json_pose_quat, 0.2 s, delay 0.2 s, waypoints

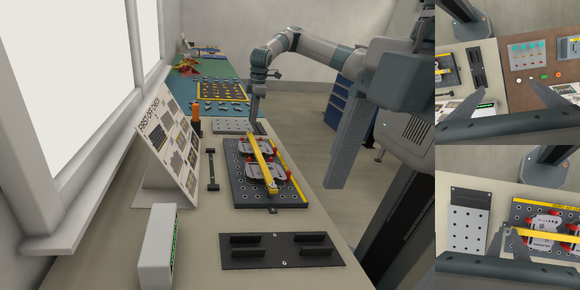R 503 -343 95, -1 -1 -100, 0 100 -1, 23. L 570 430 313, 0 0 -100, 0 100 0, 128. Base. Camera 746 581 485, -9 -87 -49, -100 7 6
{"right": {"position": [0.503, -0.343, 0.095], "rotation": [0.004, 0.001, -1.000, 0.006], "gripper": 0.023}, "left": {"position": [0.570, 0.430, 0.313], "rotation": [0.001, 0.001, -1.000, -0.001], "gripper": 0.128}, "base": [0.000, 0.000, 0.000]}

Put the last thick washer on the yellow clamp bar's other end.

{"right": {"position": [0.515, -0.311, 0.082], "rotation": [0.005, 0.002, -1.000, 0.000], "gripper": 0.000}, "base": [-0.001, 0.000, 0.000]}
